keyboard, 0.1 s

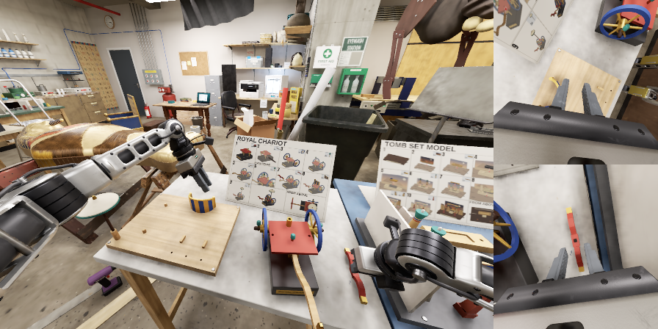R 306 452 242, 8 93 37, 98 0 -21, 32. L -138 339 461, 42 91 -7, -1 -8 -100, 26. Base. Camera 490, 0 49 87, 100 0 0

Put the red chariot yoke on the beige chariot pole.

L> a18 f11 w7 i1 e3
